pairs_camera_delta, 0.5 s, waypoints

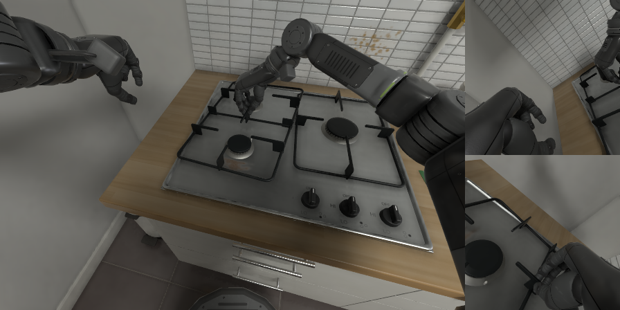R 45 -129 597, 0 65 76, -97 -19 16, 0, tips 16 43 123, 21 56 125, 4 54 124, -12 53 121, -28 53 110. L -188 -127 396, 5 34 94, -13 93 -33, 14, tips 15 -26 124, 15 -67 125, 7 -43 74, -10 -40 66, -22 -40 59. Base. Head 0 45. Camera 611, 0 -65 -76

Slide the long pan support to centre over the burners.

R: position x=+0 y=+0 z=-1 rotation rx=-0.1 ry=-1.7 rz=-0.3 grip=+1 thumb thumb_x=+1 thumb_y=+36 thumb_z=-23 index index_x=-2 index_y=-27 index_z=-15 middle middle_x=+1 middle_y=-12 middle_z=-7 ring ring_x=+1 ring_y=-4 ring_z=-2 little little_x=+0 little_y=+0 little_z=+0 | L: position x=+0 y=+0 z=-1 rotation rx=+0.2 ry=-0.1 rz=+0.0 grip=+1 thumb thumb_x=+0 thumb_y=+0 thumb_z=+0 index index_x=-1 index_y=+0 index_z=+0 middle middle_x=+0 middle_y=+1 middle_z=-1 ring ring_x=+0 ring_y=+0 ring_z=+0 little little_x=+0 little_y=+0 little_z=+0 | base forward=+0 left=+0 turn_left=+0.0
